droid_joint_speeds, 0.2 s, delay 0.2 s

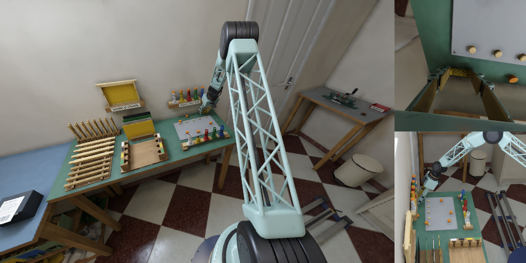R joints 19 55 84 38 16 126, 1049 -289 22, 50 0 -87, -1 100 0, 67. Torso joints 161. Camera 58 179 710, 70 -28 -66, -37 -93 0

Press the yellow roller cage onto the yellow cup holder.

[0.01, -0.19, 0.23, -0.09, 0.29, -0.55, 0.66, 0.000]
